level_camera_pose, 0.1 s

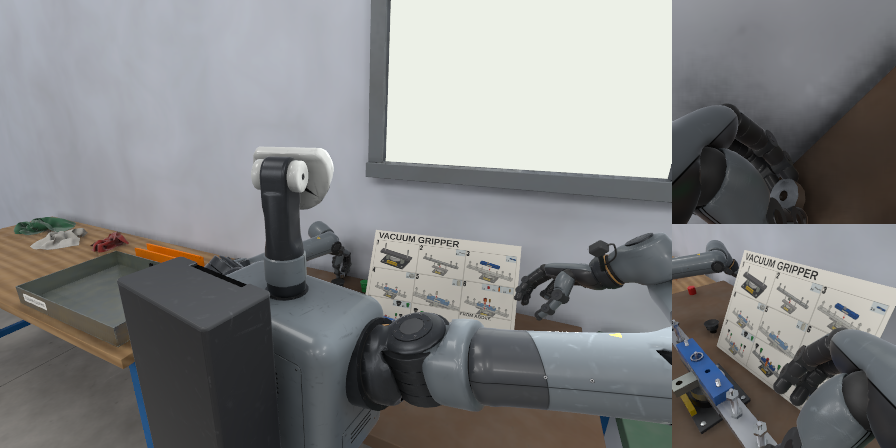R 406 403 670, -58 81 -4, -6 0 100, 47, tips 17 15 124, 26 78 125, 6 79 124, -13 40 67. L 15 623 1281, -1 100 1, -59 1 -81, 20, tips 16 -27 123, 25 -63 125, 6 -64 125, -13 -40 59. Base. Camera 648, 0 31 95, 100 1 0
R601601418442581496494500600047t500500500i500500500m500500500r500500500 L504656570499600501441501419020t500500500i500500500m500500500r500500500 B500500500

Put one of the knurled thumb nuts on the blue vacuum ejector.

Ri500499500 L504649570499600501441501419006t503476492i499511497m500513495r500499498
